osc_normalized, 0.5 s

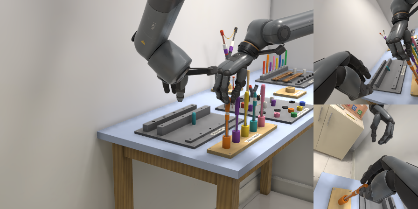R 414 -90 156, 7 6 -100, 53 84 9, 7, tips 17 36 124, 25 60 124, 6 58 124, -13 41 63. L 487 87 207, 17 -48 -86, -50 71 -50, 14, tips 17 -32 124, 25 -62 124, 6 -62 125, -14 -63 121. Camera -12 1062 491, 48 -83 -28, -87 -50 -1

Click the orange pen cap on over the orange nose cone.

[0.000, 0.001, -0.053, 0.000, 0.000, 0.000, 1.00, 0.000, 0.000, 0.000, 0.000, 0.000, 0.000, 0.000, 0.000, 0.000, 0.000, 0.000, 0.000, 0.000, 0.000, 0.000, 0.000, 0.000, 0.000, 0.71, 0.000, 0.000, 0.000, 0.000, 0.000, 0.000, 0.000, 0.000, 0.000, 0.000, 0.000, 0.000]
